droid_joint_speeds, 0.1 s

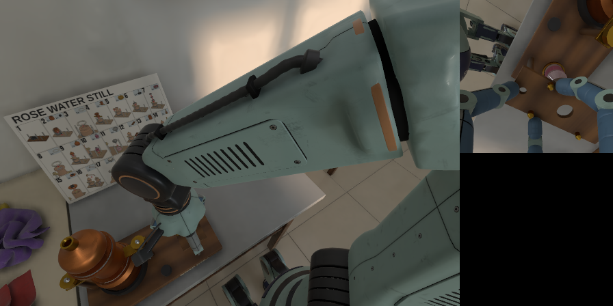R joints -38 -12 132 -9 52 42, 220 171 170, 0 0 -100, 100 1 0, 51, tips 0 -31 145, 31 16 146, -31 16 146. Torso joints 184. Base. Camera 43 171 627, 53 -33 -78, -52 -85 0

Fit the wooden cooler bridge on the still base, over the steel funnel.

[0.00, 0.01, 0.01, 0.00, -0.02, 0.00, 0.75, 0.000, 0.000, 0.000, 0.000, 0.000, 0.000, 0.000, 0.000, 0.000, 0.000, 0.000, 0.000, 0.00]
